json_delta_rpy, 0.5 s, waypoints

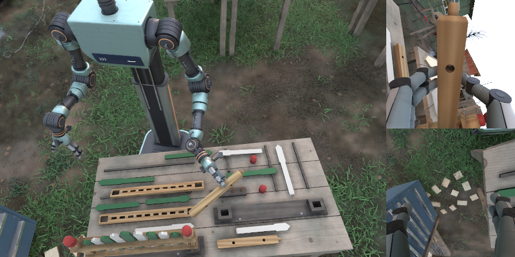R 429 -308 179, 20 -14 -97, -2 99 -14, 126, tips 0 -75 146, 12 74 147, -12 74 147. L 502 528 260, 71 70 -1, 25 -24 94, 30, tips 0 22 144, 12 -25 146, -12 -25 146. Base. Camera 928 560 1323, -54 -17 -82, -20 98 -8

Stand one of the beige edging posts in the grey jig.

{"right": {"position": {"x": -0.1, "y": 0.1, "z": 0.1}}, "left": {"position": {"x": 28.7, "y": -1.1, "z": 15.0}, "rotation": {"roll": 32.8, "pitch": 23.1, "yaw": -9.5}, "grip": 0.12, "thumb": {"thumb_x": 0.0, "thumb_y": -27.0, "thumb_z": -12.0}, "index": {"index_x": 0.0, "index_y": 22.5, "index_z": -7.9}, "middle": {"middle_x": 0.0, "middle_y": 22.6, "middle_z": -8.0}}}
